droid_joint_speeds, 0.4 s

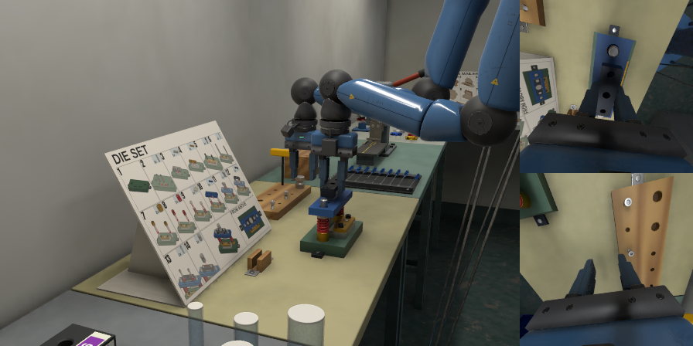R joints -1 8 90 0 -98 108, 486 -207 102, 0 0 -100, 96 -29 0, 42. L joints -31 5 99 0 -104 104, 412 16 134, 0 0 -100, -96 29 0, 30. Torso joints 807. Base. Camera 440 1158 450, 12 -96 -25, -99 -12 0

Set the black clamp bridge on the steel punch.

[0.00, 0.00, 0.00, 0.00, 0.00, 0.00, 0.55, 0.01, 0.00, -0.02, 0.00, 0.02, -0.01, 1.00, 0.000, 0.000, 0.000, 0.000]
